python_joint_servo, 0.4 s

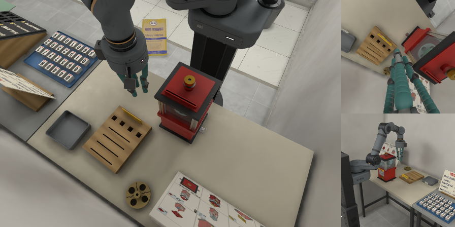R joints 50 -59 26 88 -22 79 84, 538 -58 257, -1 0 -100, -99 13 1, 26. Torso joints 853. Base. Camera 755 191 754, -35 -21 -91, -50 86 -1
arm.servo_j([0.874, -1.034, 0.454, 1.530, -0.388, 1.380, 1.464])
arm.gripper.move(0.026)
torso.move(0.853)
base.move(0.000, 0.000, 0.000)

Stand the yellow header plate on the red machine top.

arm.servo_j([0.936, -1.009, 0.650, 1.567, -0.298, 1.087, 1.447])
